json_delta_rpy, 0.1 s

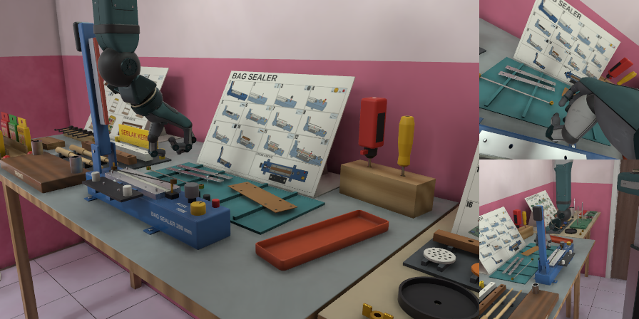R 399 -358 902, 17 10 -98, 44 -90 -2, 14, tips 17 26 106, 17 66 108, 6 44 74. Base. Camera -499 -459 1138, 96 -5 -26, -6 -100 -1

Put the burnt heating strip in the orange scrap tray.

{"arm": {"position": {"x": 1.7, "y": 13.5, "z": -0.6}, "rotation": {"roll": -0.2, "pitch": -0.2, "yaw": 1.1}, "grip": 0.12, "thumb": {"thumb_x": -0.1, "thumb_y": -0.5, "thumb_z": -1.0}, "index": {"index_x": 0.2, "index_y": -2.6, "index_z": -1.0}}}
